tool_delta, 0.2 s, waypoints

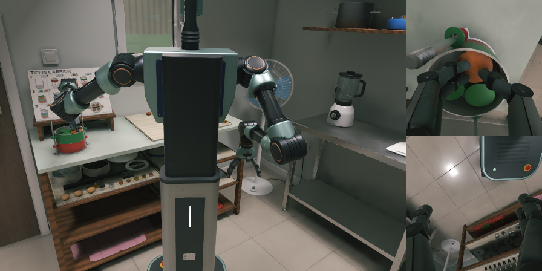R 213 671 1165, 0 100 0, -100 0 -8, 126, tips 0 -75 146, 12 74 147, -12 74 147. L -665 550 1394, -1 100 1, 65 1 -76, 12, tips 0 15 145, 12 -14 146, -12 -14 146. Base. Camera 1465, 1 38 93, 100 -3 0

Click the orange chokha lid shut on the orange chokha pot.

R499501500500500500500i500500500m500500500 L501502518499500500501t500500501i500500501m500500501 B500500500
